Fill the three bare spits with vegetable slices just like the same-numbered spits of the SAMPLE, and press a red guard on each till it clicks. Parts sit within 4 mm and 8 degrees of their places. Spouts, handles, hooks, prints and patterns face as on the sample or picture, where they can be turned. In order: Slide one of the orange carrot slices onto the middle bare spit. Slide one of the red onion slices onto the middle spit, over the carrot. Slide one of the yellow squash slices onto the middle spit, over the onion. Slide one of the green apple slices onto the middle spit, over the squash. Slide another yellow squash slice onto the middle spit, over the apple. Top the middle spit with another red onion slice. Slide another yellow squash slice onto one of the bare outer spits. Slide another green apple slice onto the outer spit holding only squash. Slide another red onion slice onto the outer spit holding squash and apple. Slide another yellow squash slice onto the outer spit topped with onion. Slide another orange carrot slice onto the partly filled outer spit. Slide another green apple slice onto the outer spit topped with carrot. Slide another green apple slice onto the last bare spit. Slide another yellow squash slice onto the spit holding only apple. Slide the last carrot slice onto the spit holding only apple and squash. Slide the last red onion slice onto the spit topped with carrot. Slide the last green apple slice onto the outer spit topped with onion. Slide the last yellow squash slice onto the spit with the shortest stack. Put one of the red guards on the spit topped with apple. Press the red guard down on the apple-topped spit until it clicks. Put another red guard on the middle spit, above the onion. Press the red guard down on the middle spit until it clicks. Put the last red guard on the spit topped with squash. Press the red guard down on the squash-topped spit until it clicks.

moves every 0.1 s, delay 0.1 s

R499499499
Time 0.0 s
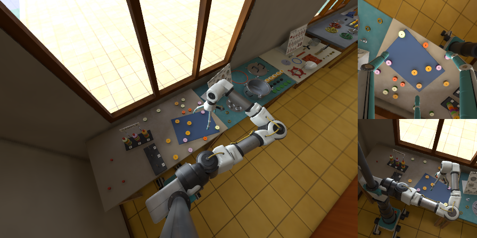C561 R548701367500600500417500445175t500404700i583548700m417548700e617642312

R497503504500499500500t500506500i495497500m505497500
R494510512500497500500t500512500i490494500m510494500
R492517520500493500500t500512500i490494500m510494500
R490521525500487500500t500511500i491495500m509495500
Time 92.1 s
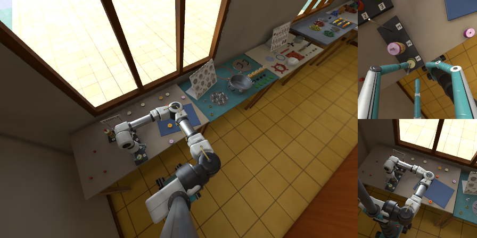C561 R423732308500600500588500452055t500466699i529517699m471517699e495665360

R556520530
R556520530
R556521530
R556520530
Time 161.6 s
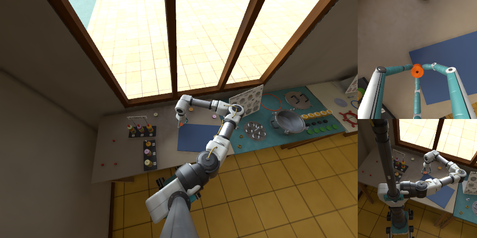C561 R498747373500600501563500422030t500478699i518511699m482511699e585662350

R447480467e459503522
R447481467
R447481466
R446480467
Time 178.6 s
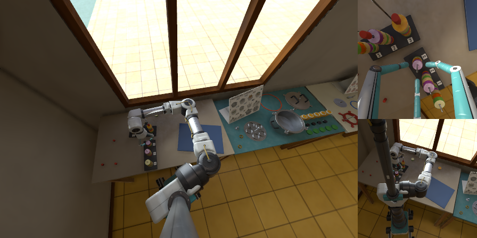C561 R430734332500600501563501422055t500465699i529517700m471517699e512664365

R504462551
R504465554
R505467555
R505471557
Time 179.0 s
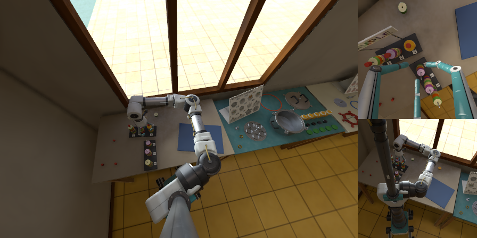C561 R431718350500600500563500422056t500465700i530517700m470517700e517656367

R505477559
R505486561
R505493563
R506500564
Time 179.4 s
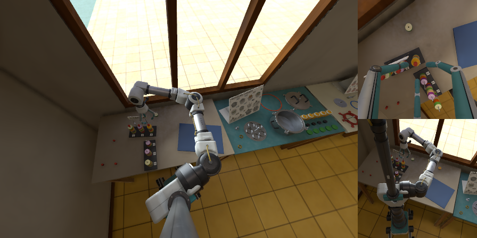C561 R433709371500600500563500422056t500465700i530517700m470517700e520651367

R506507562
R505522553
R504537543
R503551533
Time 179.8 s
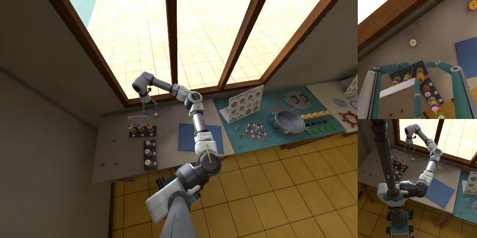C561 R435712393500600499563500422056t500465700i530517700m470517700e519651367

R502556527501500500500
R502559524
R502559522
R502558521
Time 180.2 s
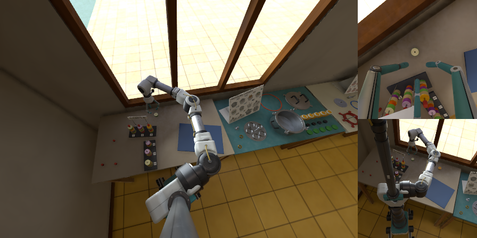C561 R436731404501600499563499422056t500465700i530517700m470517700e517659366

R501554518
R501544514
R500533509
R501522504
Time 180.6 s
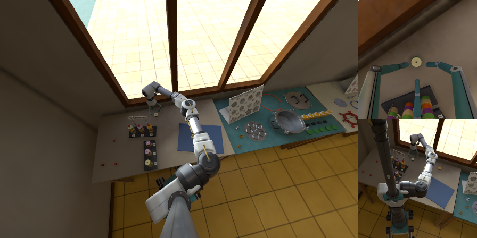C561 R437751411501600499562499422056t500465700i530517700m470517700e512668364

R500514501
R500509499
R500505498
R500502498
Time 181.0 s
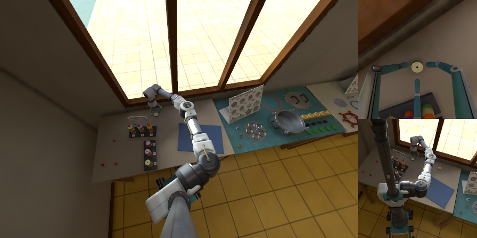C561 R437758413500600500563500422056t500465700i530517700m470517700e510671363

hold
hold
R500508497i499499500m501499500
R500516497t500505499i494496498m507496498
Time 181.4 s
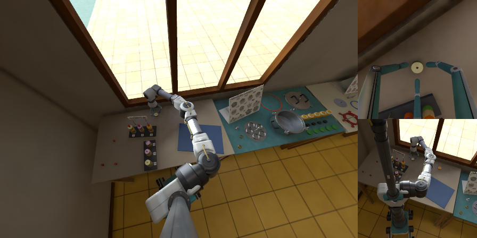C561 R437759413500600500562500422056t500465700i530517700m470517700e510671363

R501521497t500502500i499499500m501500500
R500518498t500504499i495497499m505497499
R501513497t500501501i500500501m501500501
R500507498t500504500i496498500m504498500
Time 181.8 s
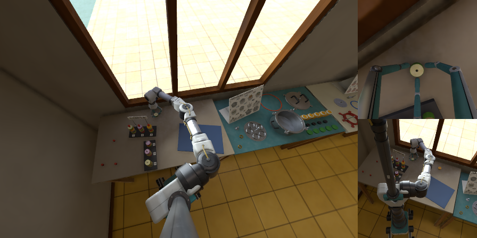C561 R437766412500600500562500422046t500469699i525514699m475514699e509674362

Rt500504501i497498501m503498501
Rt500505500i496498500m504498500
Rt500505500i497498500
Rt500504499i496498499m505497499
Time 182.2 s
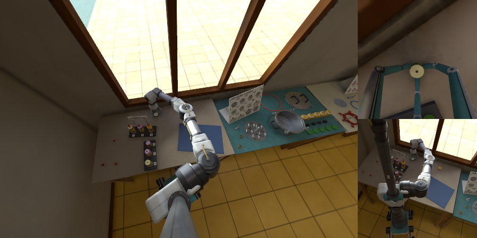C561 R437767412500600500562500422039t500473700i522513700m478513700e509675361

Rt500507498i490495497m510493497
R500497498
R500486497t500506498
R500471495i492495498
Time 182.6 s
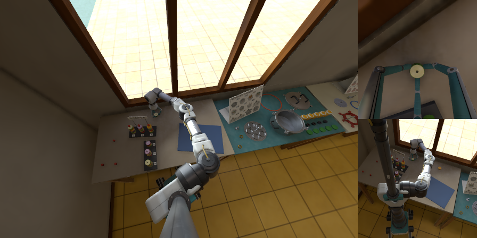C561 R437767412500600500562500422037t500475699i521512699m479513700e509675361

R499454491
R499443486
R498437481
R499435479
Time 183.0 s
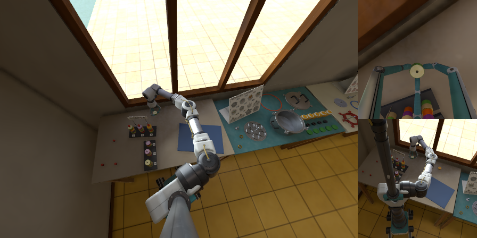C561 R437751409500600501562500422037t500475699i521512699m479512700e513670364

R498436478
R498436478
R497438475
R497440472
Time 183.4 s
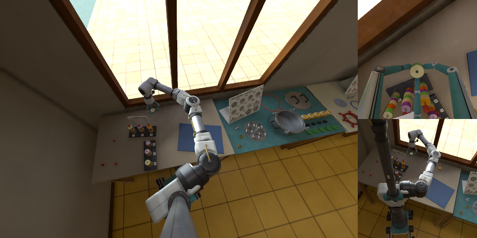C561 R436729402500600501562501422037t500475699i521512699m479512700e518660366

R497445464
R496452456
R495466447
R495481439
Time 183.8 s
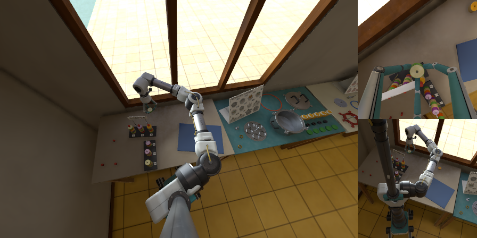C561 R435711390500600501562501422037t500475699i521512699m479512700e520652367

R494495435
R494504434
R494512435
R494517436
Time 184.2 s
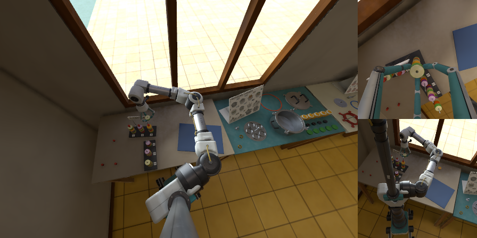C561 R433709368500600501562501422037t500475699i521512699m479512700e520651367

R495521437
R494523438
R494523441e488512498
R495522445
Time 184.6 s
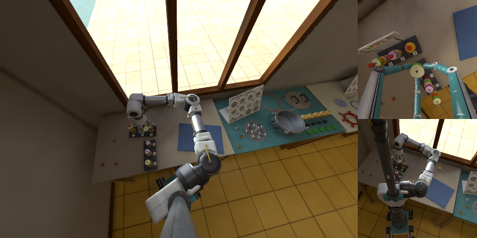C561 R431717346500600501562501422036t500475699i521512699m479512700e517656366

R496519455
R497517467
R498514481
R500512491
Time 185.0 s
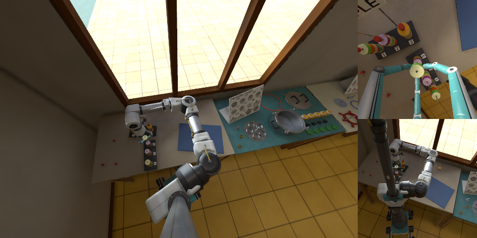C561 R430723332500600501562500422036t500475699i521512699m479512700e511659365

R500509497
R500506499
R500504499
hold
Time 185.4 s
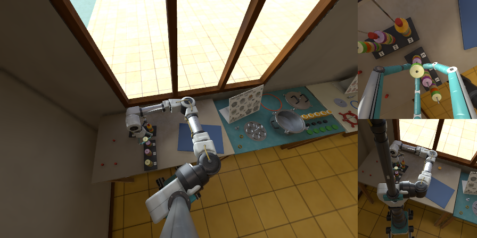C561 R430727331500600500562500422036t500475699i521512699m479512700e511661365

R500501498
hold
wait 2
R499501499
R498503499
